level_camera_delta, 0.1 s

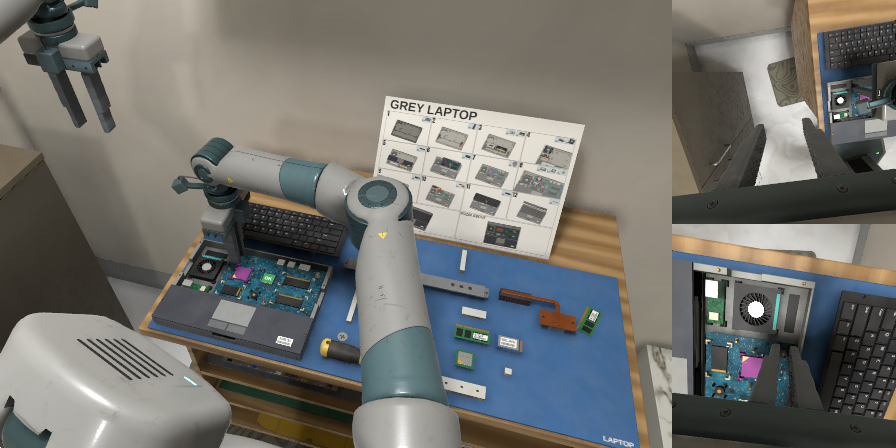R -222 844 730, 1 100 0, 27 0 96, 13. L -455 543 796, 1 100 0, 96 -1 -27, 52. Base. Camera 1696, 0 72 70, 100 0 0

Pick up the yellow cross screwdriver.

R501485500500500500510 L500500500500500500500 B500500500
